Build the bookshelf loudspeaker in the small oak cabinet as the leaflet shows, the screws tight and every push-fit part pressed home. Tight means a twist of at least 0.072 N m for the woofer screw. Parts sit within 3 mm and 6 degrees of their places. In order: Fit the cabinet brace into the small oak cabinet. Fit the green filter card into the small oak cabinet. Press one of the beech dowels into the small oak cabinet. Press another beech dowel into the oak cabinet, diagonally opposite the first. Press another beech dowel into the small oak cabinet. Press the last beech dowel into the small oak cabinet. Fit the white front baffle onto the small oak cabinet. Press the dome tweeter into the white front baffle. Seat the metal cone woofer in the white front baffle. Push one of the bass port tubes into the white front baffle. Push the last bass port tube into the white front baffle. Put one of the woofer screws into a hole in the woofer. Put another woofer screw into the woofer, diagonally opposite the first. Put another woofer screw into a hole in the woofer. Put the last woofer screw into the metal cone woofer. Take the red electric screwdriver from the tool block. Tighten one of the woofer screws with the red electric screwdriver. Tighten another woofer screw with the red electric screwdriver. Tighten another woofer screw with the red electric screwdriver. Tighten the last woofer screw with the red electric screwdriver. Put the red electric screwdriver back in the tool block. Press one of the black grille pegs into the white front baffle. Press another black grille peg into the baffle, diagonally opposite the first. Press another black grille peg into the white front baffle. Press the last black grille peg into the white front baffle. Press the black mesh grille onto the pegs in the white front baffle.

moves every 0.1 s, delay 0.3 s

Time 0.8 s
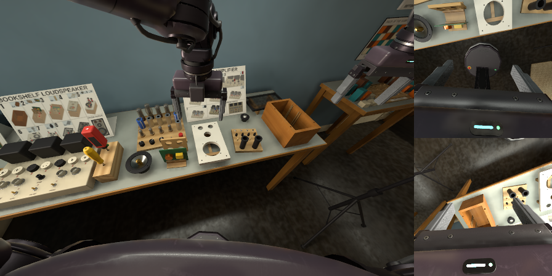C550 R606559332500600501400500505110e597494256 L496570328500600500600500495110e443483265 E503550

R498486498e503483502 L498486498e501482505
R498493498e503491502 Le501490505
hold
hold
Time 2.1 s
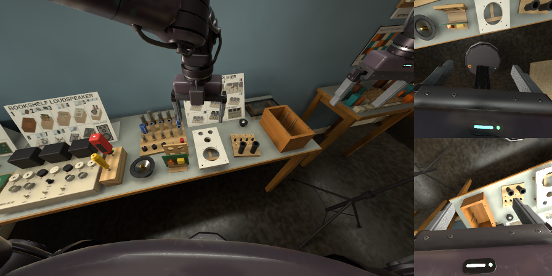C550 R606560332500600500400500504110e598494256 L496572328500600500600500495110e442482266 E503550

R518497486503503501500e506501487
R520497484503503502500
R521498482503504502500
R523501480503504503500 L499499499
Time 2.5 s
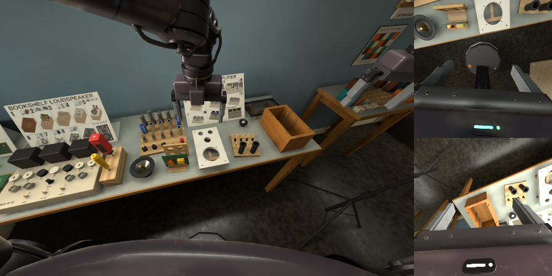C550 R612559328499600503400498508110e602494251 L496572328500600500600500495110e442482266 E503550

R523504478503503504500e513508480
R522506477504503504500e513509478
R520509476504503505500e514512477
R518514476504503506500e515516478
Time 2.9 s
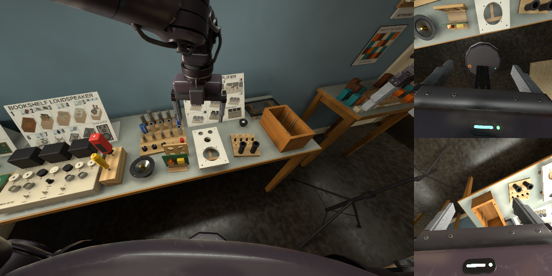C550 R623559321495600508401494513110e607496242 L496572328500600500600500495110e442482266 E503550

R515518478504502506500
R511522480503501507500
R506526482503499508500
R501529485504498509500
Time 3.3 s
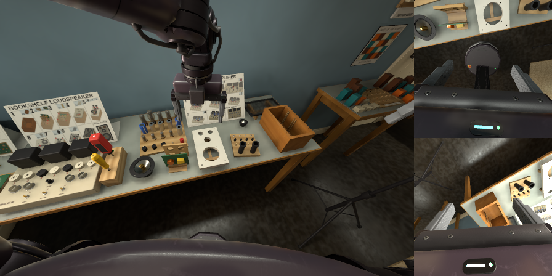C550 R632564311487598515403485517110e613502230 L495572328500600500600500495110e442482266 E503550

R494531488504497509500
R487533493504495509500
R481533498505493509500e515534495
R475532503505491509500e515538500
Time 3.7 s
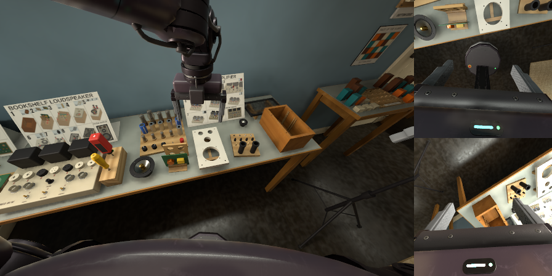C550 R635577303473594521406470514110e622517220 L495571328500600500600500495110e442482266 E503550

R468531507505489509500e513537506
R463529511505488509500e511536509
R457525514505486508500e510534514
R453521516506484506500e508532519
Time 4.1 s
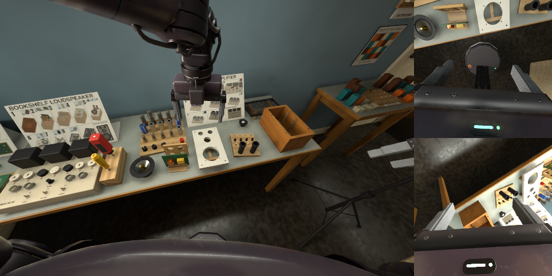C550 R628591304460588523409458503110e627529218 L495572328500600500600500495110e442482267 E503550

R450516517506483505500e506529525
R448512517506482504500e505524528
R446508516507481503500
R446505515507480502500
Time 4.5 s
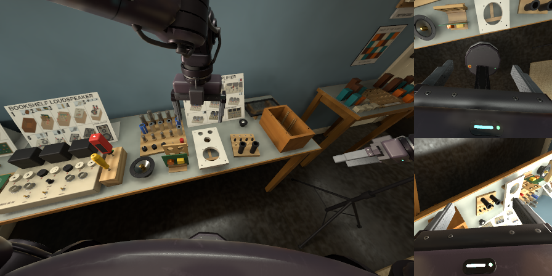C550 R610603310445581520417448480110e630543223 L495572328500600500600500495110e442482266 E503550

R448501513507480500500e498514535
R451498510508480498500e496502534 Le502500503
R454496507508480496500e496495533
R457496504508480495500e494493533
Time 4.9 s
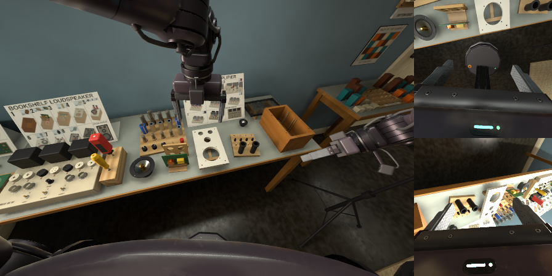C550 R587607318436577510430448452110e631552236 L495572328500600500600500495110e442482266 E503550

R462496503508480494500e492491533
R467497501507481492500e491486532
R473497499507482491500e490482528
R480498498507484490500e488478524
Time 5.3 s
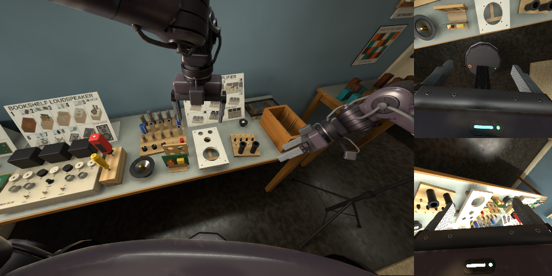C550 R567606321439579499446458427110e630552250 L495572328500600500600500496110e442482266 E503550

R486499497506485489500e489478521
R491499497506486489500e488478518
R495500497505488489500e488477515
R500500497505489488500e488476512
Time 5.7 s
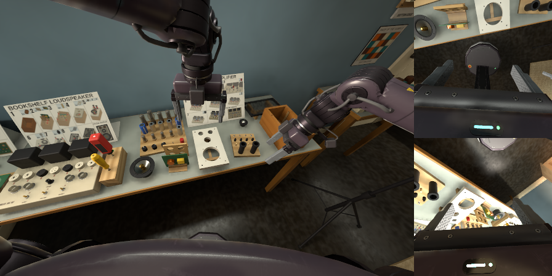C550 R555606321454588492466474410110e624542263 L496572328500600500600500496110e442482266 E503550

R503500498505490488500e488477510
R505499499505492489500e488478508
R507499499504493490500e489479506
R509498499503493490500e490480504
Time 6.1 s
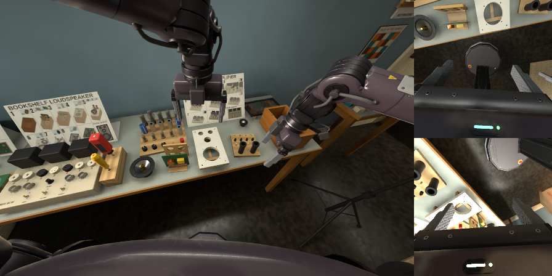C550 R554606321469595492479485403110e621534267 L496571328500600500600500495110e442482266 E503550

R510497499503494491500e490482503
R509497500503496492500e491484502
R508497500503497493500e491486502
R507497499502497494500e492489501
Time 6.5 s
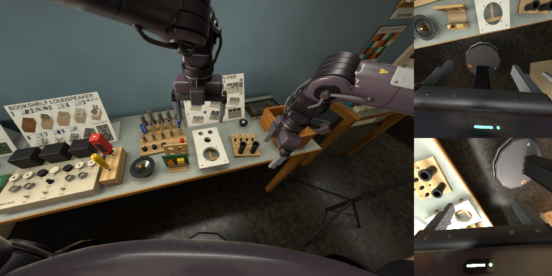C550 R557606321485599495489494401110e616525269 L496572328500600500600500495110e442482266 E503550

R506497499501498495500e494491501
R504498499501499496500e495493502
R502498499501499498500e496495502
R501499499
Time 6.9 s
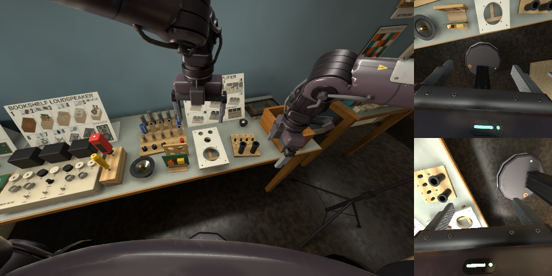C550 R562605321496600499494499400110e613519269 L496572328500600500600500495110e442482266 E503550

hold
R499499499500500499500
hold
hold
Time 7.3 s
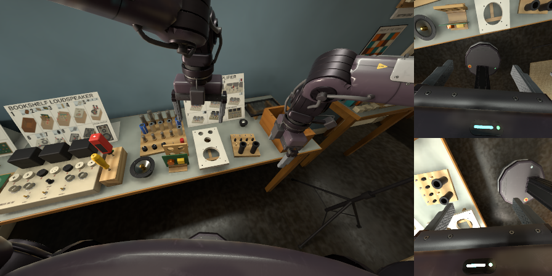C550 R563604321499600500495500400110e612517268 L496572328500600500600500495110e443482266 E503550

B501499505
B505498518
R499500499 B511496535
B516494549
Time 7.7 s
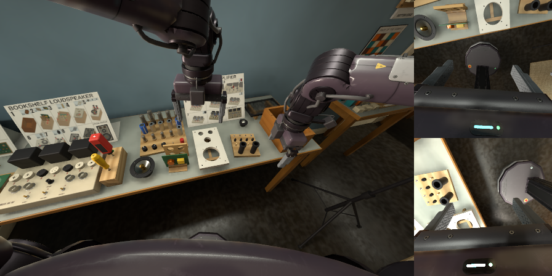C550 R563604321500600500495500400110e612516269 L496572328500600500600500495110e442482266 E503550

B518492558
B519492561
B517493557
B514495545
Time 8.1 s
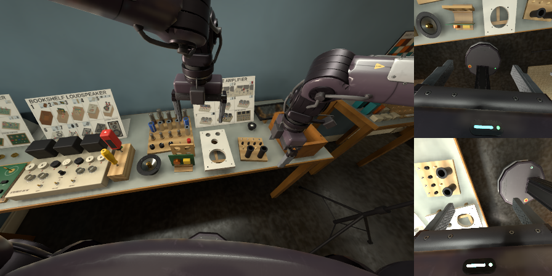C550 R563604322500600500495500400110e612517270 L496572328500600500600500495110e443482268 E503550

B508497529
hold
hold
hold
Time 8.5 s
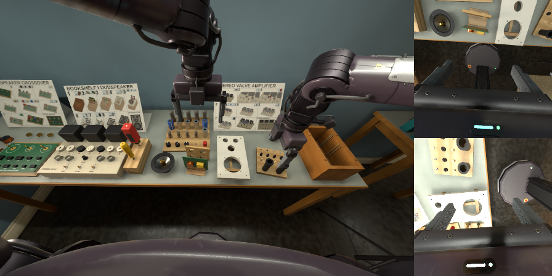C550 R563605321500600499496499400110e612516268 L495572327500600500600500496110e442482265 E503550

hold
hold
hold
hold
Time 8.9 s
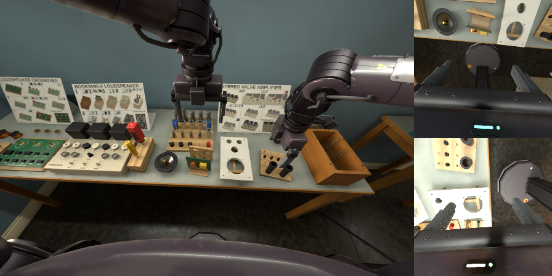C550 R563604321500600500495500400110e612517269 L496572327500600500600500495110e442482266 E503550

hold
hold
hold
L499502500500494500500
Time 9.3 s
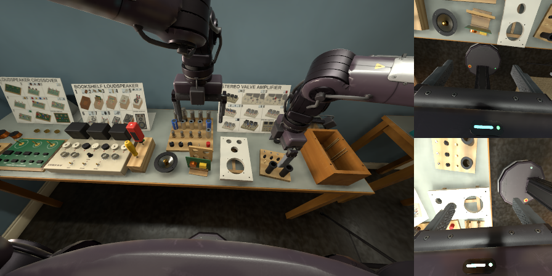C550 R563605321500600500495500400110e612516269 L496572328500600500600500495110e442482266 E503550

L498506502500486500493
L498509504500476500500
L498511505500469500488
L498513505500465500500
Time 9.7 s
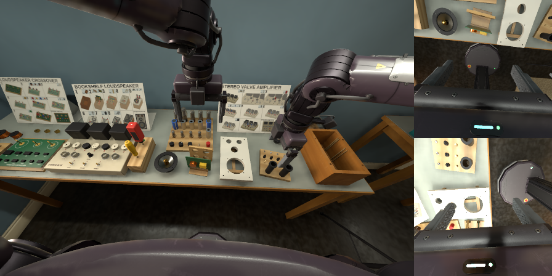C550 R563604322500600500495500400110e612517269 L496573328500600500600500502110e442483268 E503550

L498514505500464500482e492516526
L498514506501463500500
L497514506501463500495
L498514506500463500500
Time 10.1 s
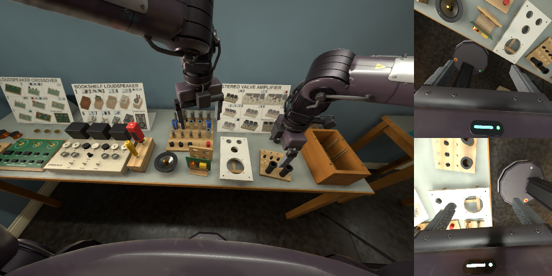C550 R563604321500600500496500400110e612517269 L495577330500600499591501542098e441486273 E503550

L499514505500463500495
L498514505500463500500
L498514506501463500494
L498514506501463500500
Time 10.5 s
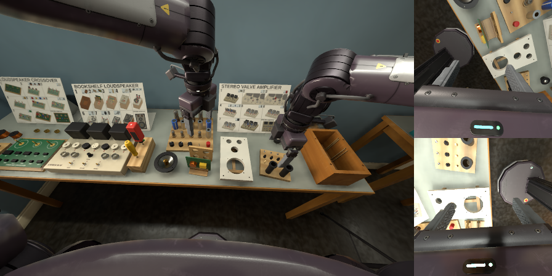C550 R563604321500600500496500400110e612516269 L495584333500600499554501584087e438492282 E503550

L498514505500463499495
L498514505500463499500
L498514506500463500494
L498514506500463501500
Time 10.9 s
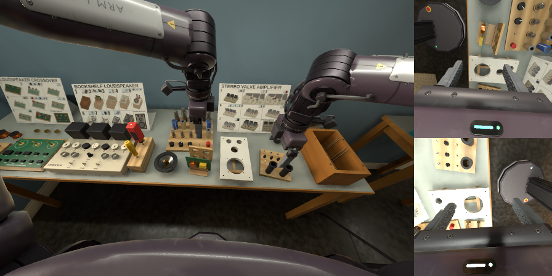C550 R563604321500600500495500400110e612516269 L495590336500600500500500600076e437498289 E503550

L498514506500462500495
L498514505501463500500e500514511
L498514505501463500495e501514510
L498514505500463500500e502516511
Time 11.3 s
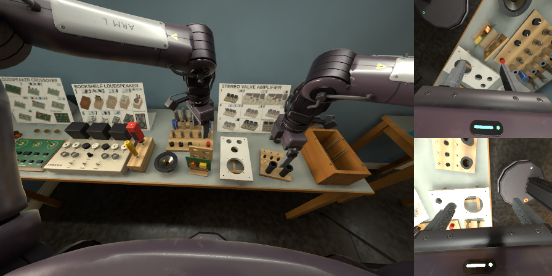C550 R563604321500600500496500400110e612516268 L495597339500600499446501584065e435505295 E503550

L498514506500463500494
L498514506501462500500
L498515506500462500495
L498514506500463500500
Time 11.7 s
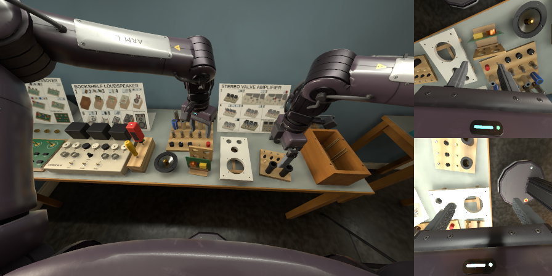C550 R563604321500600500495500400110e612517268 L494603342500600499409500541055e435512300 E503550

L498514505500463500494
L498514505500463500500
L498514506501463500495e505513506
L498514506501463500500e505509504
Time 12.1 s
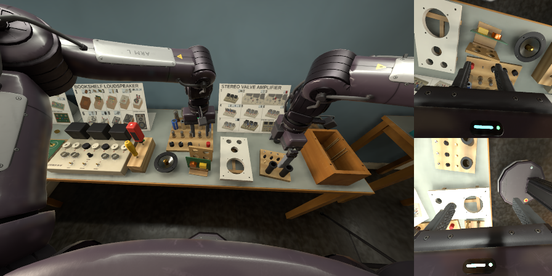C550 R563605321500600500495500400110e612517268 L494610346500600500401500485044e434520304 E503550

L498513505500463500495e505512505
L499514505500463500500e507509504
L499516506500463500496e507510504
L498523505500467500500
